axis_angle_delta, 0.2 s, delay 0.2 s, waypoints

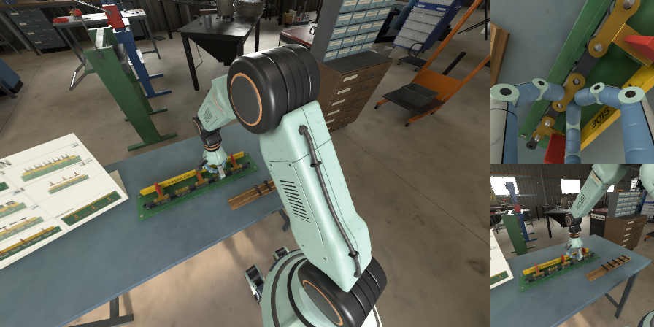R 459 83 47, -11 1 -99, 99 -1 -11, 12, tips 0 -19 133, 9 7 132, -10 7 131. Base. Head -28 52. Camera 40 175 643, 54 -29 -79, -47 -88 0

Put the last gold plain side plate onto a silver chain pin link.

position: 0.0 0.0 -0.5; rotation: 0.39 0.19 0.90 0.7; gripper: 2.0; thumb: 0.0 -0.2 -0.1; index: 0.8 0.2 0.1; middle: -0.7 0.2 0.1
base: 0.0 0.0 0.0
head: 0.4 0.0
